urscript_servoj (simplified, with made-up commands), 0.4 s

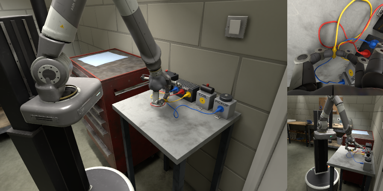R joints -26 23 8 132 8 10 -45, 435 278 894, 19 23 -95, 38 88 28, 5, tips 0 -17 157, 30 124 158, 0 11 159, -30 125 157. Torso joints 770. Base. Camera 535 -512 1356, -23 85 -47, 97 23 -5
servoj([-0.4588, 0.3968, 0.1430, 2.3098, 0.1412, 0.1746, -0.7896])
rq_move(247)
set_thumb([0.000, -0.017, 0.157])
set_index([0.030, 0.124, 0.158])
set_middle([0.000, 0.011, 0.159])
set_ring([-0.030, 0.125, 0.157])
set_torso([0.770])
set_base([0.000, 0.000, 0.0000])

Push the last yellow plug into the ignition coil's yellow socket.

servoj([-0.1240, 0.4871, 0.3699, 2.1941, 0.2129, 0.3002, -1.3871])
rq_move(255)
set_thumb([0.000, 0.000, 0.146])
set_index([0.030, 0.127, 0.155])
set_middle([0.000, -0.016, 0.140])
set_ring([-0.030, 0.126, 0.156])
set_base([0.000, 0.000, 0.0003])
